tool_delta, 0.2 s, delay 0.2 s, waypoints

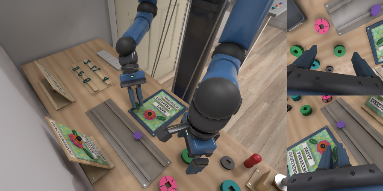R -11 497 402, 21 70 -68, -95 0 -30, 18. L 133 437 188, 0 100 0, -6 0 100, 94. Camera 556, 2 74 67, 100 -3 0

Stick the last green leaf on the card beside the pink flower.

R483452498488501512496 L501500500
